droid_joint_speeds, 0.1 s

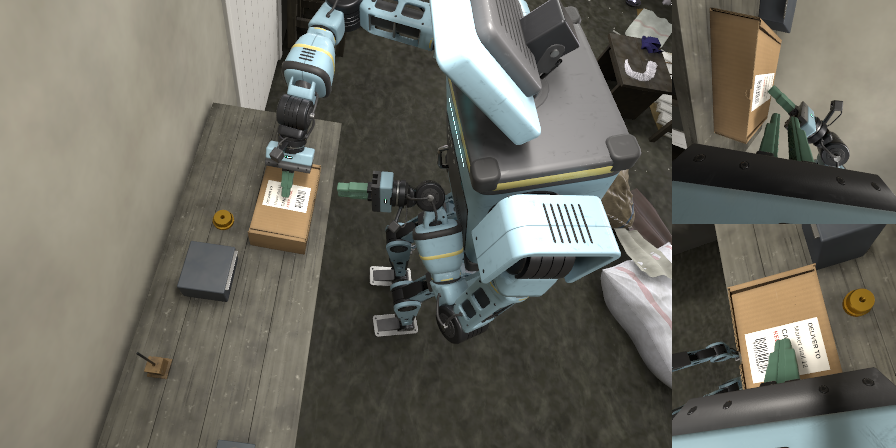R joints 107 32 -105 103 -92 45 -10, 482 -31 107, 10 50 -86, 98 -20 0, 0. L joints 20 12 -69 134 -58 -74 140, 344 -6 161, 96 -18 -21, 20 -5 98, 13. Torso joints 458. Base. Camera 472 516 1022, -11 -44 -89, -99 4 10

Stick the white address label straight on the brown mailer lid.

[-0.06, -0.03, -0.02, -0.04, -0.05, -0.04, -0.01, 1.00, 0.00, -0.02, 0.00, 0.02, 0.01, -0.01, -0.03, 0.88, 0.000, 0.000, 0.000, 0.00]
